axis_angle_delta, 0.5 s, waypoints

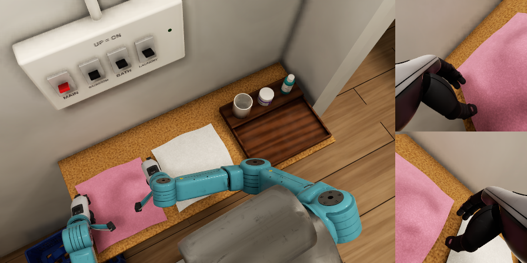R 441 81 69, 3 1 -100, 100 -7 3, 47, tips 15 16 124, 21 78 126, 4 78 125. L 440 315 45, 3 0 -100, -100 3 -3, 46, tips 15 -16 125, 21 -78 125, 4 -77 125. Base. Camera 86 98 1214, 35 -19 -92, -46 -89 0

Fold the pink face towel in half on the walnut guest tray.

right position: -0.7 3.8 -3.0; rotation: -0.13 0.15 0.98 2.3; thumb: 0.0 0.0 0.0; index: -0.1 0.0 0.0
left position: 0.0 0.0 -0.4; gripper: 4.7; thumb: 0.0 0.0 0.0; index: 0.0 0.0 0.1; middle: 0.0 0.0 0.1
base: 0.0 0.0 0.0
